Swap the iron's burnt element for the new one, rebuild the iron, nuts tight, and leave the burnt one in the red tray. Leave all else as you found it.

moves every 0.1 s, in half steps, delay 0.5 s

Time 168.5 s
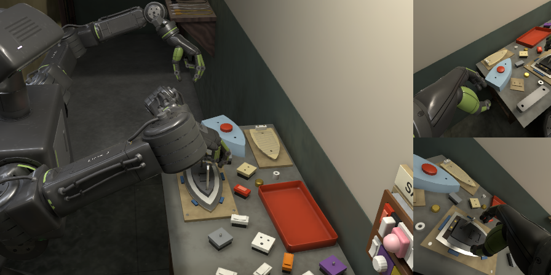C533 R503676487502600501599498515067t515506625i524588625m506588625r490540566l479539560e488608409 L489654574500594465400501504031t515476624i524430626m506430626r490459566l479461560e394635586

R498522496
R497528499
R497526499
R499516498500502500500
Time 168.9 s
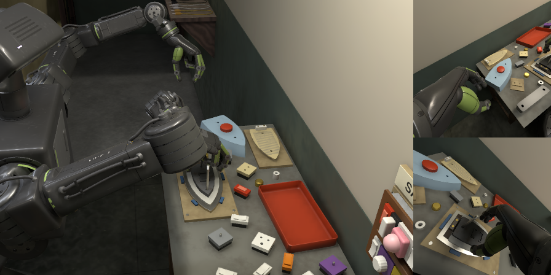C533 R503678487502600501599498515067t515506625i524588625m506588625r490540566l479539560e489608410 L489654574500594465400501504031t515476624i524430626m506430626r490459566l479461560e394635586

hold
R498498496500500500500
hold
Rt500504500i500495500m500495500
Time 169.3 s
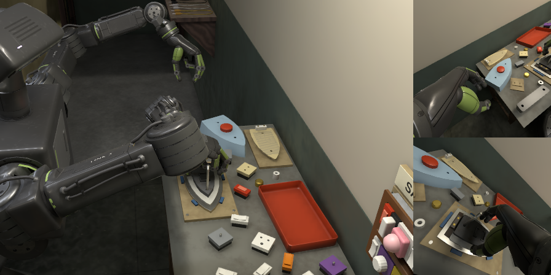C533 R503683487502600501599498515067t515506625i524588625m506588625r490540566l479539560e489610410 L489654574500594465400501504031t515476624i524430626m506430626r490459566l479461560e394635586

hold
Rt500504500i500495500m500495500
Rt500504500i500495500m500495500
Rt500504500i500495500m500495500
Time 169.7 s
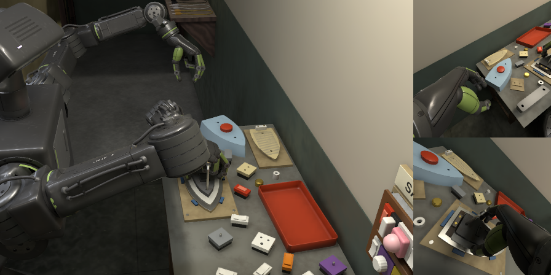C533 R503685487501600500599499515067t515506625i524588625m506588625r490540566l479539560e490612411 L489654574500594465400501504031t515476624i524430626m506430626r490459566l479461560e394635586

Rt500504500i500500499m500495500
Rt500506500i500497500m500497499
Rt501521497i499490499m500491497r500500497l500501498
Rt502534493i498483498m500484496l501500497
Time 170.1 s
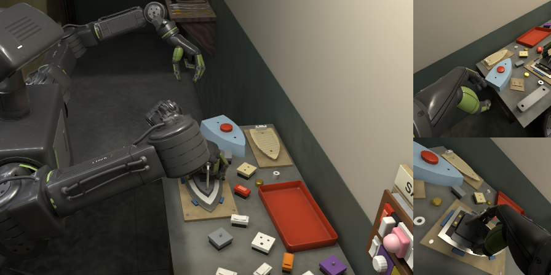C533 R503685487501600500599499515059t515509625i524583625m506583625r490540566l479539560e490612411 L489654574500594465400501504031t515476624i524430626m506430626r490459566l479461560e394635586

Rt503537491i498481497m500483495r500500497l501500497
Rt503538490i498479497m499480495r500500497l501500497
Ri499479496r500500497
Rr500500497l500500498
Rm500481494r500500497l500500498
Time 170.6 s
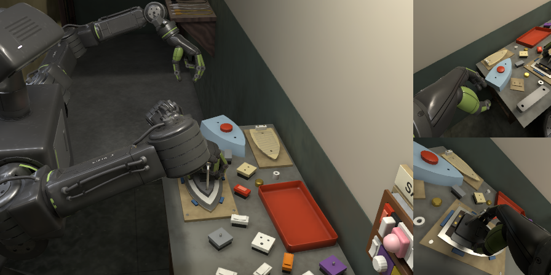C533 R503685487501600500599499515054t515512625i524581625m506580625r490540565l479539559e490612411 L489654574500594465400501504031t515476624i524430626m506430626r490459566l479461560e394635586

hold
Rr500501497l500501498
hold
hold
